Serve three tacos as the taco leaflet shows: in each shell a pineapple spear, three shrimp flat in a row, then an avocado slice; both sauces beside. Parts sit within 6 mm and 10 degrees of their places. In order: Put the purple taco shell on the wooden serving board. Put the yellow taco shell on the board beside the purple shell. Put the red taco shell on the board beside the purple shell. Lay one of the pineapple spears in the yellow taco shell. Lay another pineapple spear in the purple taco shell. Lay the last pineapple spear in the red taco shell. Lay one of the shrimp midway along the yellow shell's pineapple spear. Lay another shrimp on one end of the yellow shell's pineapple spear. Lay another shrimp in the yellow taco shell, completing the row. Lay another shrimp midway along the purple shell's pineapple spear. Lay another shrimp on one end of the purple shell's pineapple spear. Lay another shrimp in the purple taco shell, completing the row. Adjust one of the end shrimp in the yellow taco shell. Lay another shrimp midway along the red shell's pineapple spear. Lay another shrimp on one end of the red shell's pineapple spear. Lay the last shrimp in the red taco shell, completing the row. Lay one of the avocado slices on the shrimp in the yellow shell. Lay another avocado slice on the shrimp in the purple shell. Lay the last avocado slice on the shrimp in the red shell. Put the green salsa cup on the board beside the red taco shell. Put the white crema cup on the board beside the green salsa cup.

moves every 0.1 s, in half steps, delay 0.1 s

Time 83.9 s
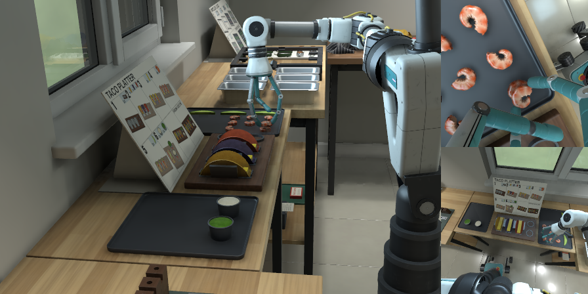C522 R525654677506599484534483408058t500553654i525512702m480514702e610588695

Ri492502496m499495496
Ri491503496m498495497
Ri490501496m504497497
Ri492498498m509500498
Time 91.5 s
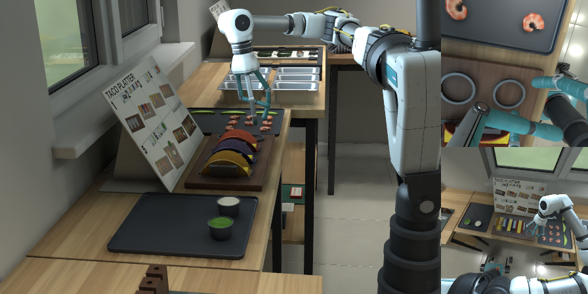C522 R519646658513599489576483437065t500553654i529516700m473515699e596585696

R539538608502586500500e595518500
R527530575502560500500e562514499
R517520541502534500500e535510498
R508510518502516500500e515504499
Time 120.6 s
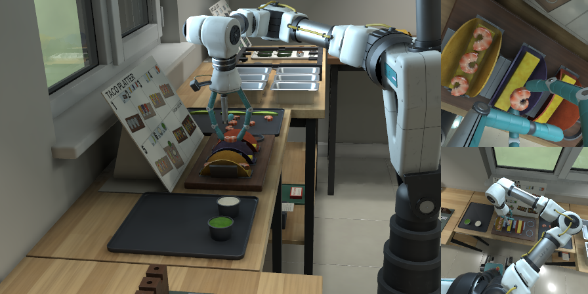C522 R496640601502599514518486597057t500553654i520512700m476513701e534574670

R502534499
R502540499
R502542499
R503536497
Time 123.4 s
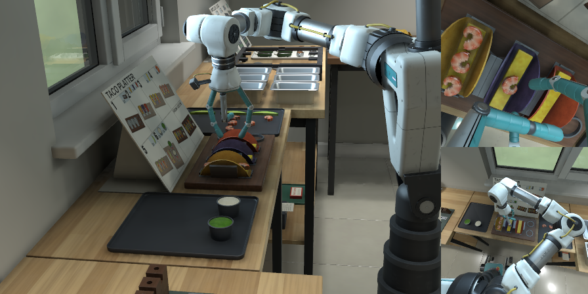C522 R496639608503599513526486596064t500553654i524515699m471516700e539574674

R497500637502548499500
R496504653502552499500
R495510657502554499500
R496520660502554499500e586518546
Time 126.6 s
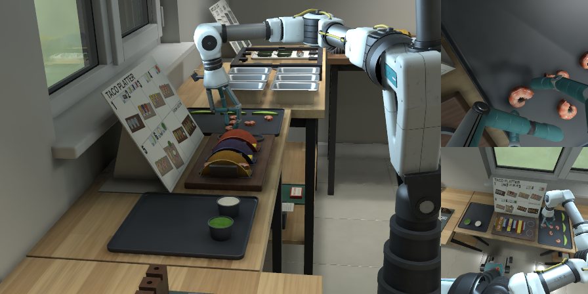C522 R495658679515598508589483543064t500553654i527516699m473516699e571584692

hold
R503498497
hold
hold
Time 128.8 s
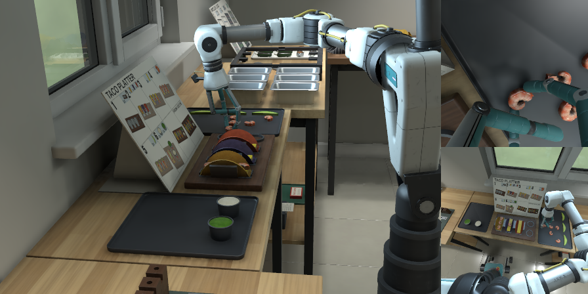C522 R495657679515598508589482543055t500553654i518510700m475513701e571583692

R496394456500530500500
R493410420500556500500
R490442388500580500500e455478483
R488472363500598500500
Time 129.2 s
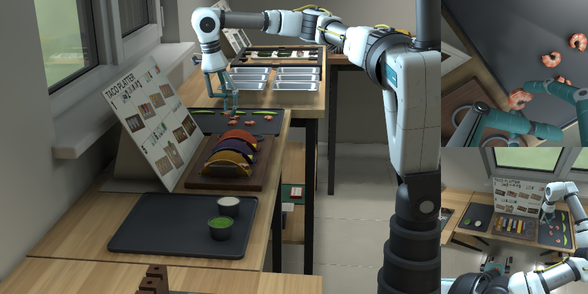C522 R494641670516599504596483522055t500553654i518510700m475513701e566580690

R485488350500608500500
R487496344498614500500
R487498344498616500500
R488498345498616500500
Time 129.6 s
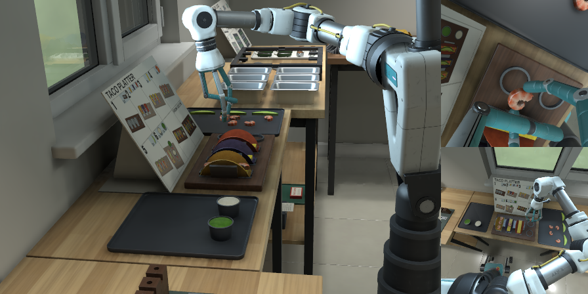C522 R491639644516599494590483460055t500553654i518510700m475513701e558579686

R490498347498612500500e462496480
R491500360498602500500
R494498383498586500500
R495498419498560501500
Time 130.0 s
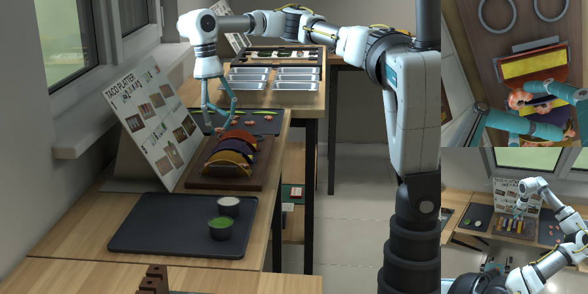C522 R488640618509599486548483414055t500553654i518510700m475513701e550578682

R499498452498536501500
R501498478
hold
R501496496498502500500
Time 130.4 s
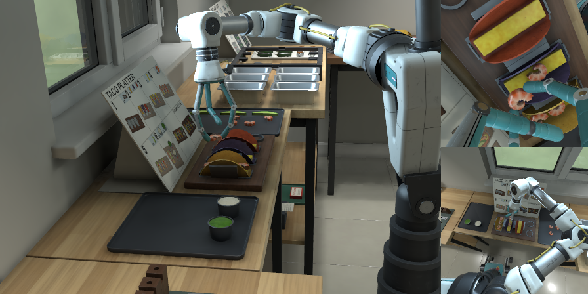C522 R487640610505599484529483406055t500553654i518510700m475513701e548578681

hold
R502498499
hold
hold
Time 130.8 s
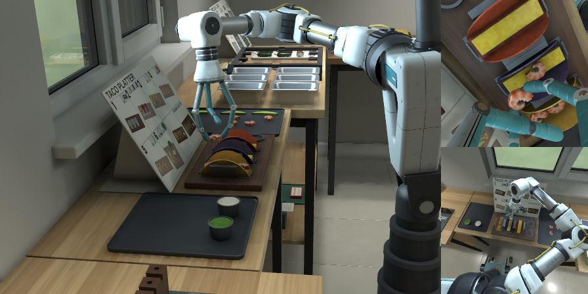C522 R487640609506598483528482406055t500553654i518510700m475513701e548578681

R502508499502500500500
R502518499
R501532496
R501542496
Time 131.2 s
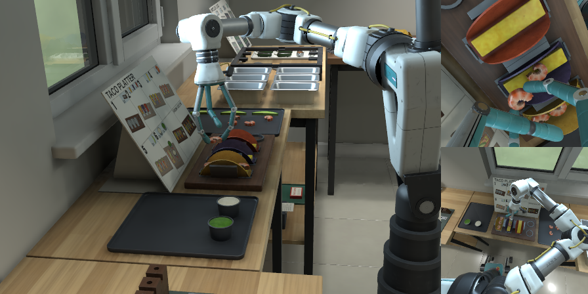C522 R487643609505599484528483406055t500553654i518510700m475513701e548579681

R502542499
R502536499
R502524499
R502514499
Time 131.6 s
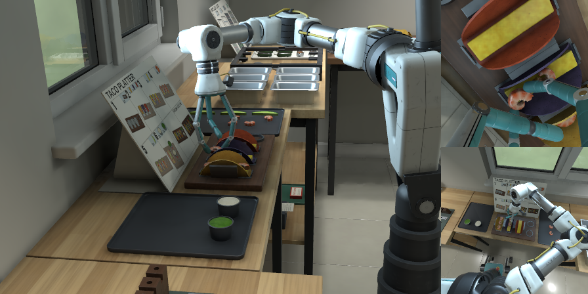C522 R487650609506599484528483406055t500553654i518510700m475513701e548581681

R500506498
hold
hold
hold
Ri502501499m496502500
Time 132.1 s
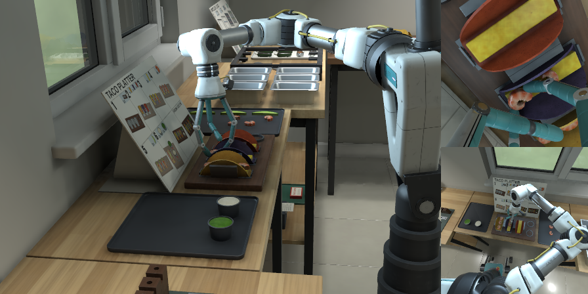C522 R487651609505599484528483406055t500553654i518510700m475513701e548582681

hold
Rm496502500
Rm497502500
Rm498502499
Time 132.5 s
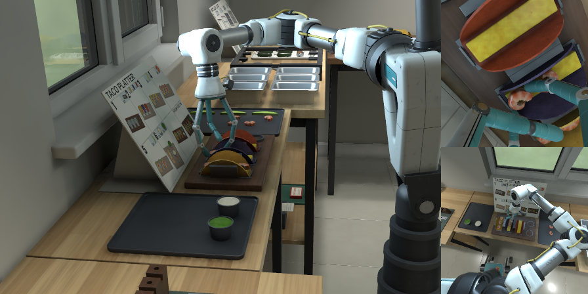C522 R487651609505599484528483406060t500553654i519511699m470516701e548582681

hold
Rm499501499
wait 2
R503476497
R503454497
R503438497e500478498
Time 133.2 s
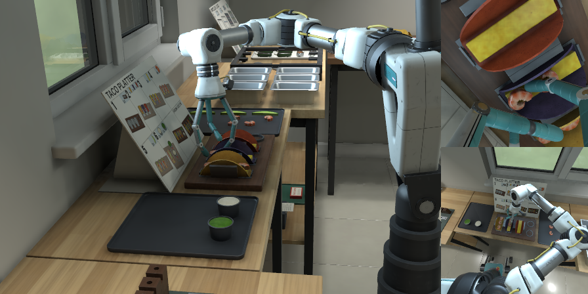C522 R487649609505599484528483406061t500553654i519511699m469517700e548581681

R502438499e502472499
R503456505502498500500e504484501
R504476517502492500500e513492507
R507492549500482500500e527508517
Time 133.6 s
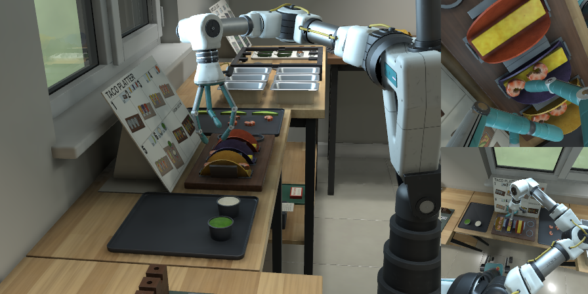C522 R487640610505599484529483406061t500553654i519511699m469517700e549577681

R511496583500468500500e547510528
R517498624500454500500e560512533
R519498651500444500500
R519502665500438500500
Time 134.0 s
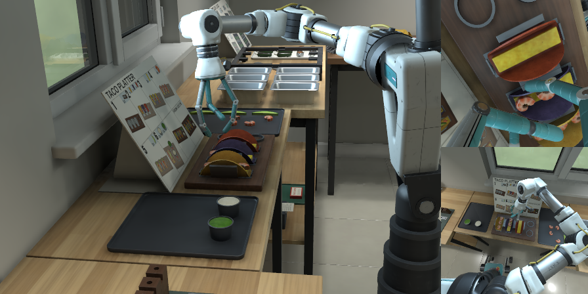C522 R489640626508599485548483414061t500553654i519511699m469517700e558579686

R520508672502434500500
R520520672502434499500
R522528672502434499500
R522536672502434499500
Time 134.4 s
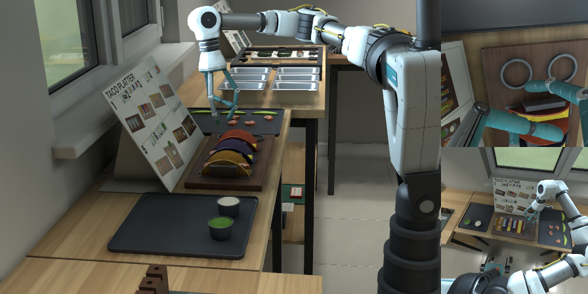C522 R493642656513598489577483438061t500553654i519511699m469517700e568582691

R523540668502434500500
R521540649502440500500
R517538626502450500500
R512528585502466500500e512502503
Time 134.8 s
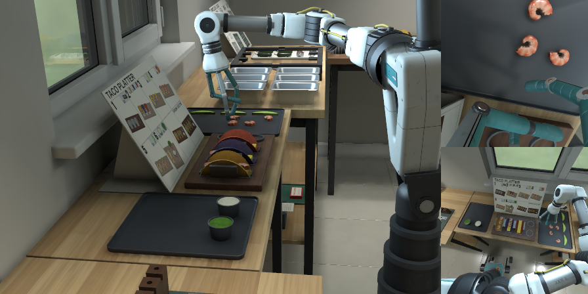C522 R496649685517598494594482470061t500553654i519511699m469517700e574584692

R508520551502480500500e506498501
R505510522
R503502505502496500500
hold
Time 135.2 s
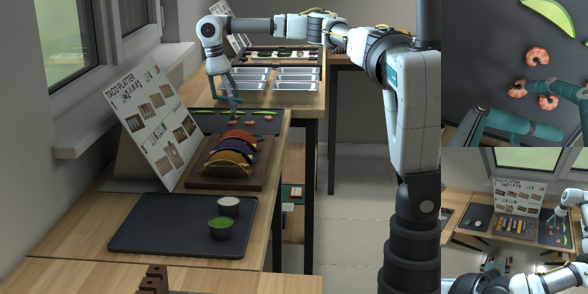C522 R498653694517598496597482482061t500553654i519511699m469517700e575583693

hold
hold
hold
Ri508504501m504498500
hold
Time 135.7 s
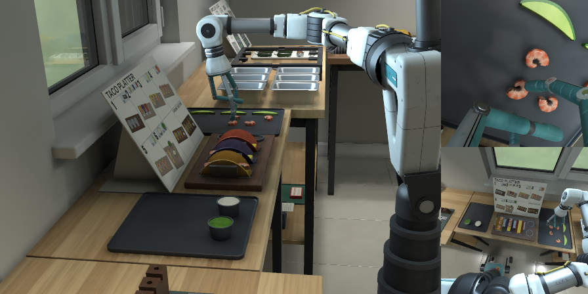C522 R498653694517598497597482482061t500553654i520511699m469517700e575583693

hold
hold
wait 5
R500508498
R501516496500498502500
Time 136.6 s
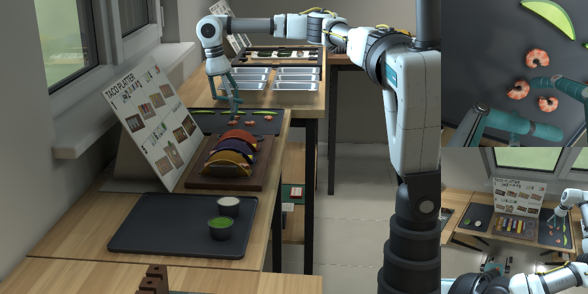C522 R497653694517598497597483482064t500553654i527515700m473516700e575583693

R501524496
R503524497
R502520499
R500512498
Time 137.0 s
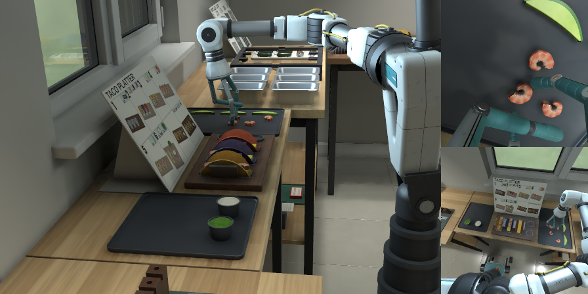C522 R497658694517599497597483483064t500553654i527515700m473516700e575584693

hold
R503500497
hold
hold
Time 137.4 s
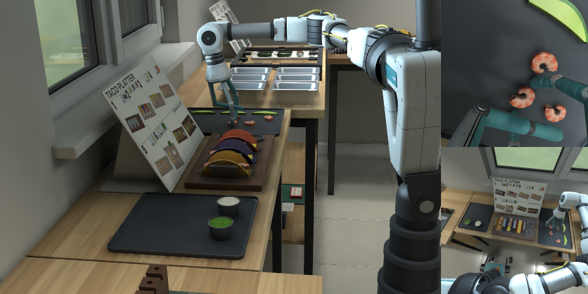C522 R497659694517599497597483483064t500553654i527515700m473516700e575585693

hold
Ri496498500m503498500
hold
Rm503498500
Ri496498500m503498500
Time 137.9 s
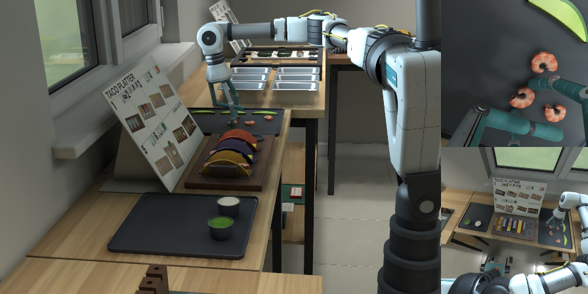C522 R497659694516599497597483483059t500553654i524513700m476514700e575585693

Ri496498500m503498500
Ri496498500m503498500
Ri496498500m503499500
Ri495498499m504499500
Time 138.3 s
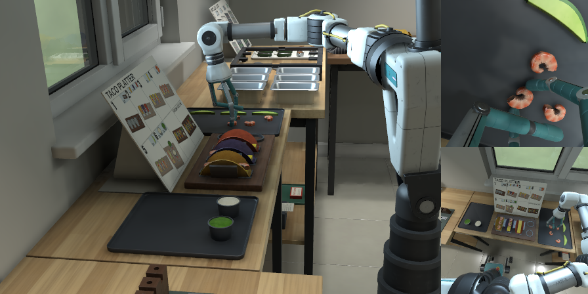C522 R497659694517599497597483483055t500553654i521512700m478512700e575585693

Ri494498499m504500500
Rm505500500
Ri494498499m506500500
Rm506500499
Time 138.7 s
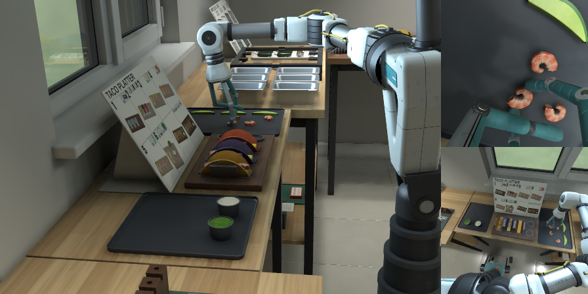C522 R497659694516599497597483483054t500553654i520511700m478512701e575585693

Rm504500499
hold
hold
R503472497502498500500
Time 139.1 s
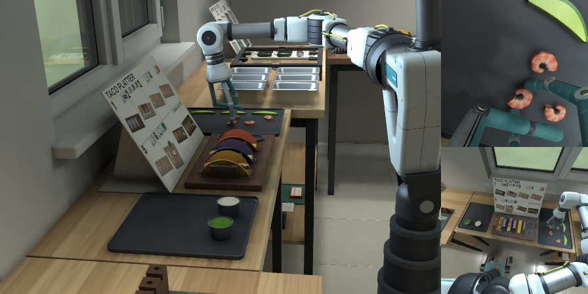C522 R497659694517599497597483483054t500553654i520511700m478512700e575585693

R502442492502496500500
R504406476500486500500
R507392454500474500500
R512410418500452498500
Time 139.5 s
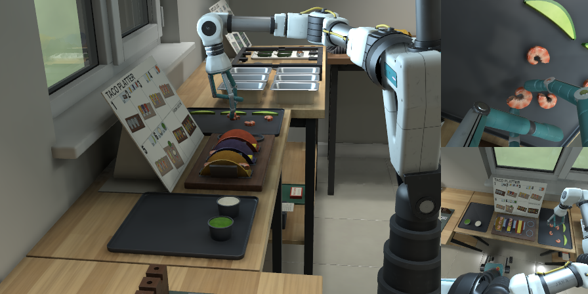C522 R498646691516599498598484490054t500553654i519510700m478512700e575582693

R516442384500430498500
R518472358500414498500
R521488347500406498500e481490495
R524496341500402498500
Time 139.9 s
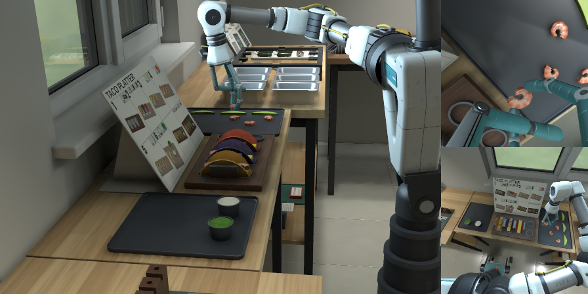C522 R500639670515599507592483535054t500553654i519510700m478512700e572580692

R525498339499402498500
R525498339499402498500
R525500339499402498500
R524500341499400498500e429486468
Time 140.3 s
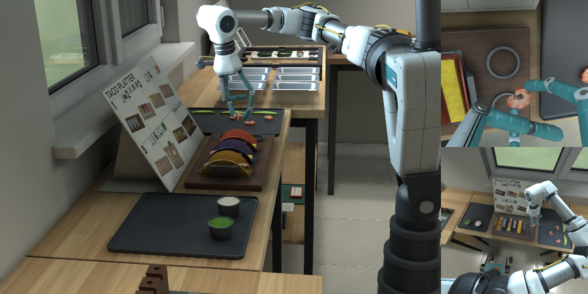C522 R503639643509598515556482581054t500553654i519510700m478512700e563578689

R526500342499400498500e425484463
R526500344499402498500e418484455
R527500346499404498500e414486448
R523500362499414498500e421484446
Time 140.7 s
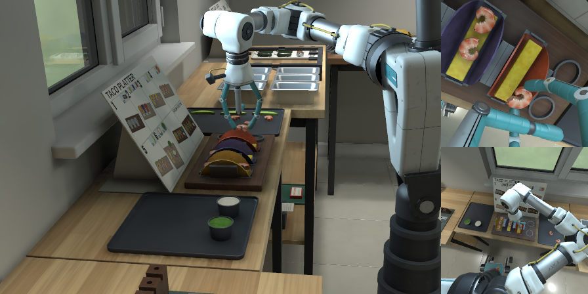C522 R506640616500598519501481598054t500553654i519510700m478512700e547575680

R520500385499428498500
R513498421498450500500
R509500453498470500500
R505500479
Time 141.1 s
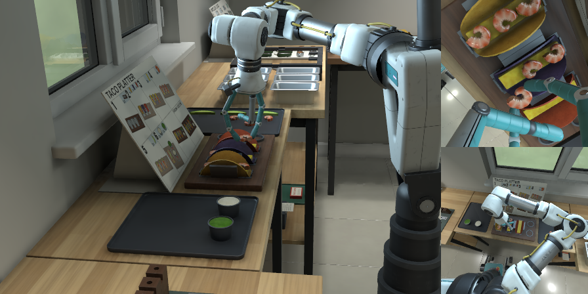C522 R508640600494598518467482592054t500553654i519510700m478512700e537573672

hold
R503498497498500500500
hold
hold
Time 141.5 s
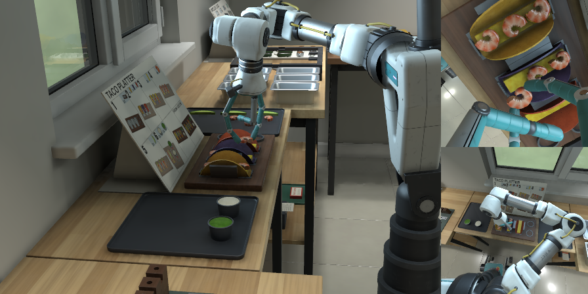C522 R508640599494598516465483592054t500553654i519510700m478512700e537573672

R500506498
R501518496
R500530498
R500538498
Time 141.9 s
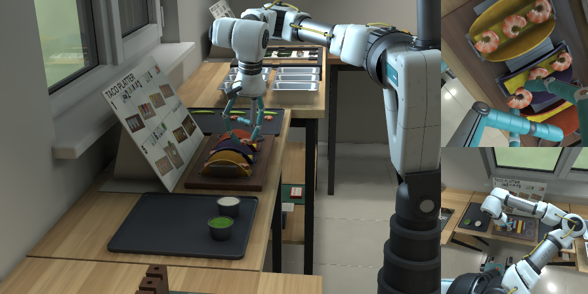C522 R508643599495599516465483592054t500553654i519510700m478512700e536574672

R500538498500500502500
R503534497
R503524497
R502514499
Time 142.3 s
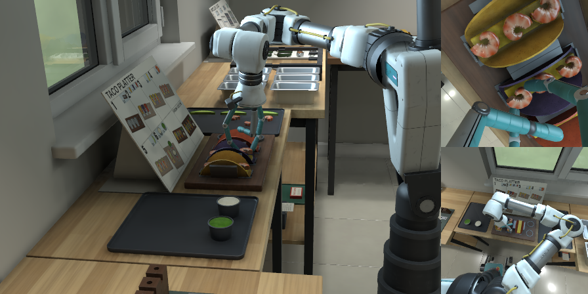C522 R508649599494599516465483592054t500553654i519510700m478512700e536578672

hold
hold
hold
Ri501502499m497502500
Ri501503499
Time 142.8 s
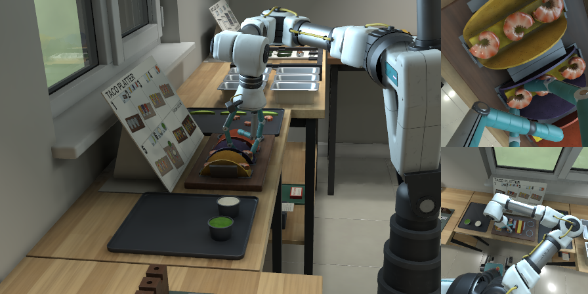C522 R508650599494599516465483592054t500553654i519510700m478512700e537578672

Rm497502500
Ri501502500m497501500
Ri501500500m498501500
Ri501499500
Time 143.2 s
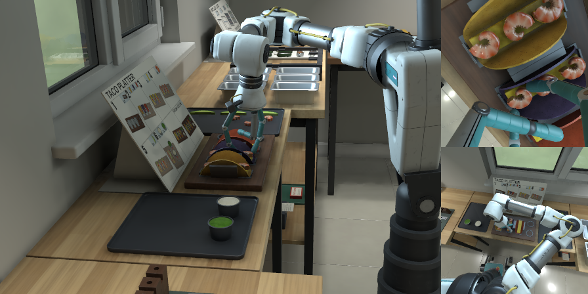C522 R508650599494599516465483592059t500553654i521513699m473515701e537578673

hold
Rm500500499
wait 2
R503478497m500501500
R503456497
R501440496
R503440497
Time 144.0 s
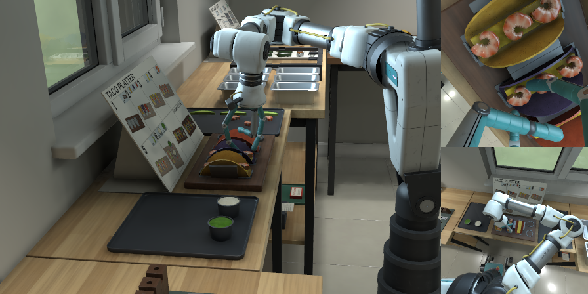C522 R508646599494599516465483592059t500553654i521512699m473516700e537576672

R500458490e500478498
R501478480500498498500
R497492452500496500500
R493498426500494500500
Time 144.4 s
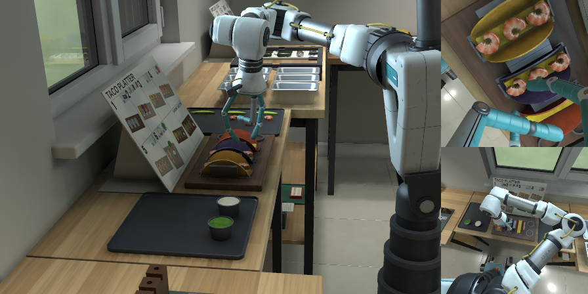C522 R508640597494599516464483592059t500553654i521512699m473516700e534572670

R492500407502494500500
R493500404502494500500
R496500425500494500500
R500500451
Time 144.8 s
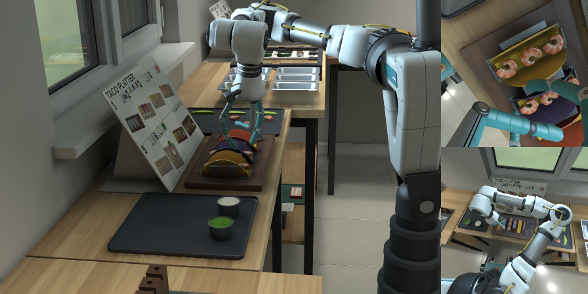C522 R506640583494598517461482590059t500553654i521512699m473516700e522571656

R501500478
hold
hold
hold
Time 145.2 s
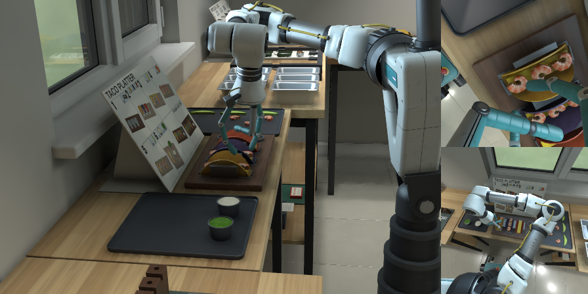C522 R506640578493599516460483590059t500553654i521512699m473516700e521571655

Ri502501500m502499500
hold
Rm501499500
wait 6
R501506496501500502500e501498502
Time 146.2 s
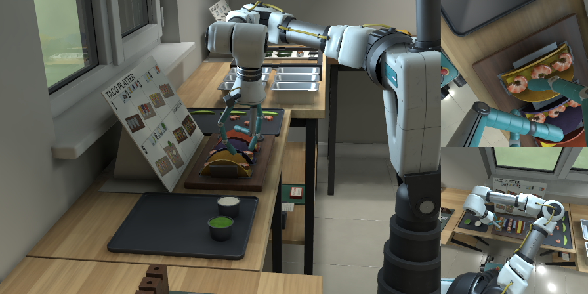C522 R506640579493599516460483590060t500553654i523513699m475515700e521571655

R500518498e501504502
R500532498e501512504
R500542498
R502542499
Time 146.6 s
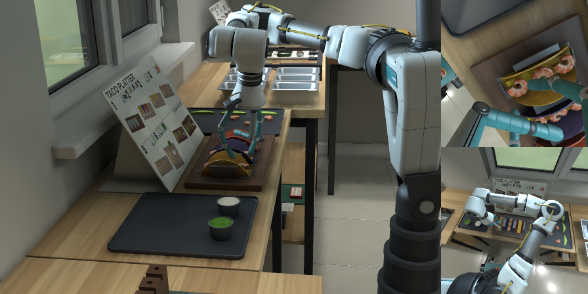C522 R505645579493598516460482590060t500553654i523513699m475515700e521573654

R502536499
R503524497
R503514497
hold
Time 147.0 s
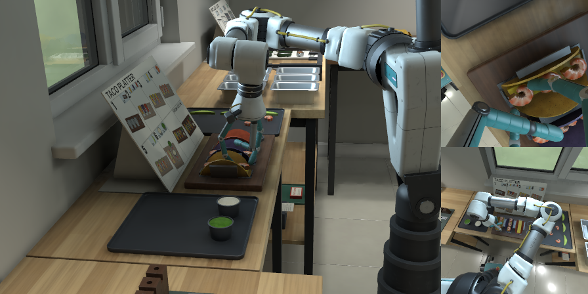C522 R505650579492598516460482590060t500553654i523513699m475515700e520576654

R502502499
hold
hold
hold
Ri497499500m503498500
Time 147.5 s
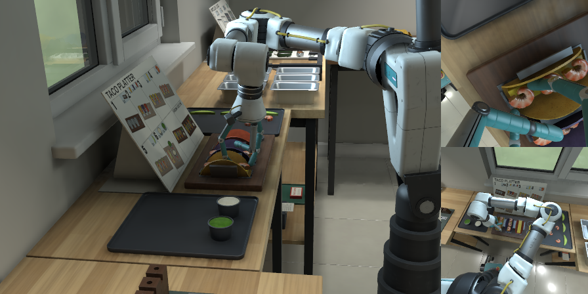C522 R505651579492598516460482590060t500553654i523513699m475515700e520576654

hold
Ri497498500m503498500
Ri497498500m503498500
hold
Ri498499501m503499500
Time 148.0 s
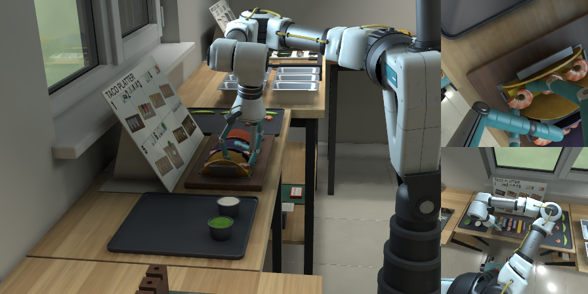C522 R505651579492598516460482590055t500553654i521512700m478512700e520576654

Ri497499501m504499500
Rm505500500
Ri494498499m506500499
Ri494499499m507500499
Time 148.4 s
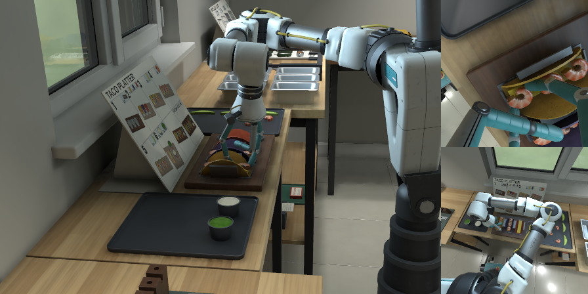C522 R505651579492598516460482590054t500553654i520511701m478512701e520576654

hold
hold
hold
hold
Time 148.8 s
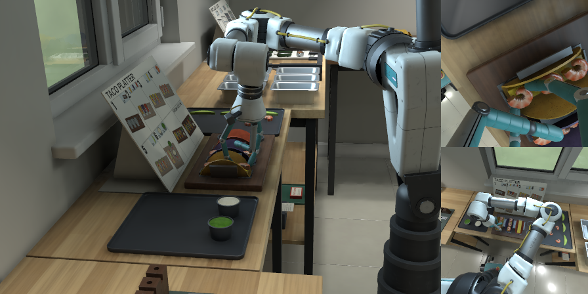C522 R505651579492598516460482590054t500553654i520511701m479513701e520576654

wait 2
R499498498500502500500
R497498497500504500500
R495498497500506500500
R495498495500506500500
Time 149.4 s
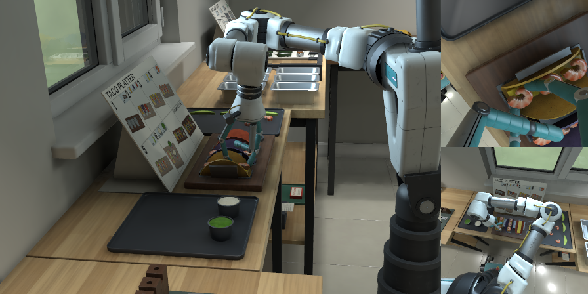C522 R505651579493598516462482591054t500553654i520511701m479513701e520576654

R495498495500506500500
hold
hold
hold
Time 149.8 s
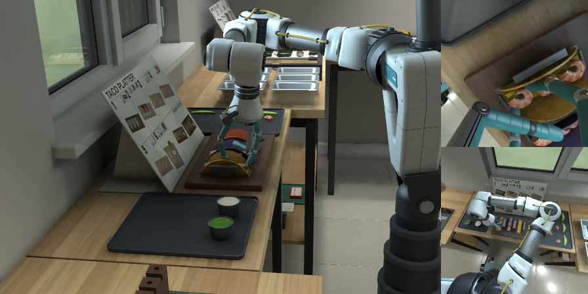C522 R504651578493598516464482592054t500553654i520511701m479513701e520576654

Ri502502499m497502500
hold
Rm497502500
Rm497502500
Rm498501500
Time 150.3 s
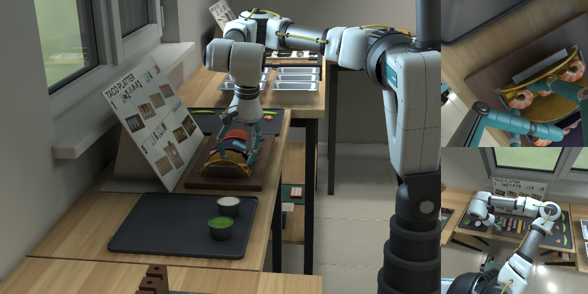C522 R504651578493598516464482592059t500553654i522513700m475515701e520576654

Rm498500499
Rm499500499
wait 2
R500476498
R500454498
R500436498
